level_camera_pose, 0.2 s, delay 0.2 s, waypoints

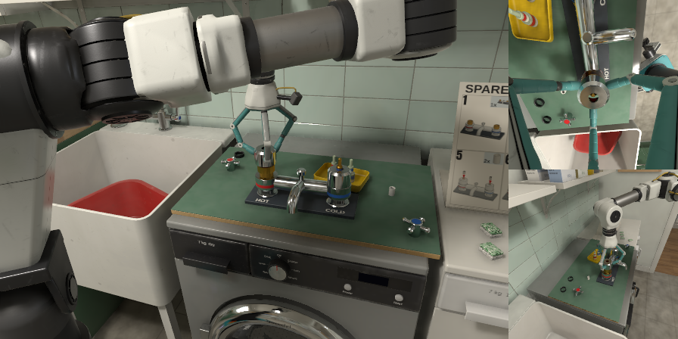R 2 420 804, 0 100 0, -83 0 -55, 46, tips 0 -29 170, 26 15 171, -26 15 171. Base. Camera 1383, -3 48 88, 100 6 0
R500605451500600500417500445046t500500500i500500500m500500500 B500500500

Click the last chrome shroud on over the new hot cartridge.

R500612451500600500417500445031t500522489i472483484m528484485
